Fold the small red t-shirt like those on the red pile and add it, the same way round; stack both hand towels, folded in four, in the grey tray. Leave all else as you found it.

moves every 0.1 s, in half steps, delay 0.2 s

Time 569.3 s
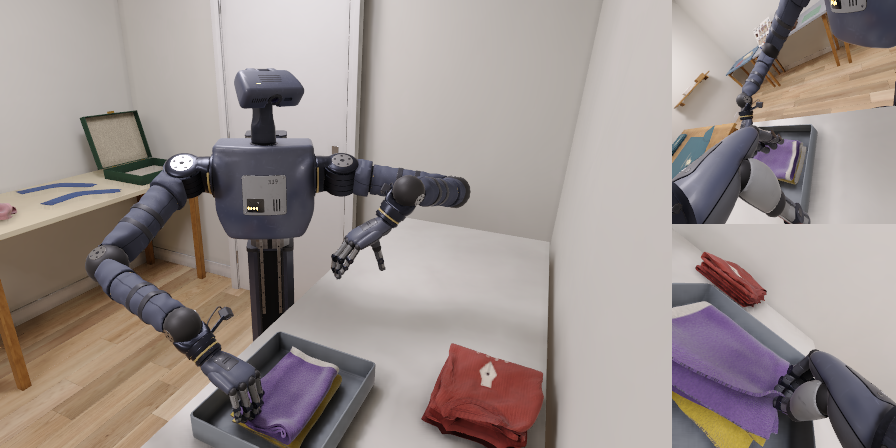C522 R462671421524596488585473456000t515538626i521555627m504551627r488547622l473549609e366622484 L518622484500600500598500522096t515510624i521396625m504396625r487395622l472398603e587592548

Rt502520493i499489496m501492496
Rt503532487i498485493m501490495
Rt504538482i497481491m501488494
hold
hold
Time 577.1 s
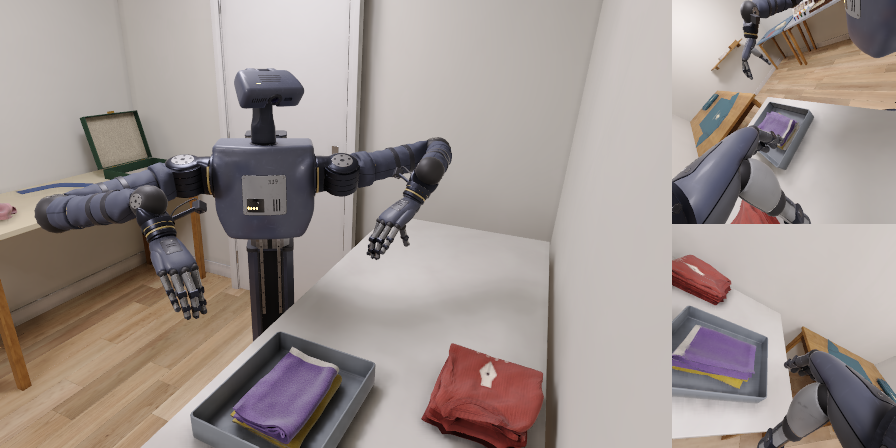C522 R427622444507599492565490424096t515488623i521605625m504606625r487607622l473602604e335594495 L538618508500600500584500554096t515513623i521394624m504394625r487393622l472396602e582573593

hold
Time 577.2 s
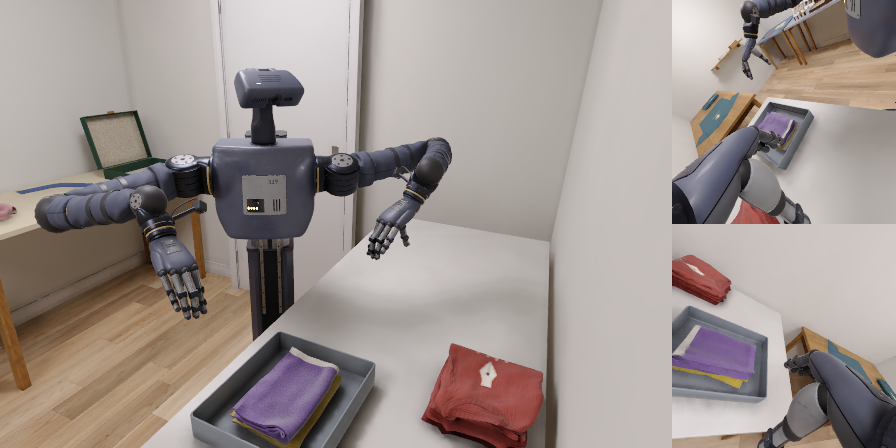C522 R427622444507599492565490424096t515488623i521605625m504606625r487607622l473602604e335594495 L538618508500600500584500554096t515513623i521394624m504394625r487393622l472396602e582573593

hold
hold
hold
hold
hold
R500500500
done
